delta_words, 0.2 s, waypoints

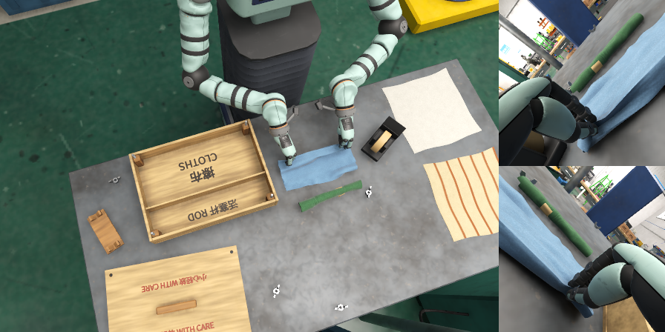R 147 1210 414, 9 97 -24, 33 -26 -91, 0, tips 12 30 105, 18 41 105, 3 41 105. L 333 1210 470, 6 97 -25, -25 26 93, 0, tips 12 -29 105, 19 -40 105, 4 -40 107. Base. Camera 2091, 1 95 31, 100 -1 0

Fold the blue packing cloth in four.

R left 3 down 7 away 8 tipnear 3 tipright 1 open 1t501514495i499493497m501496498 L left 3 down 7 away 8 tipnear 3 tipright 1t501488495i499506497m500505497 B500500500
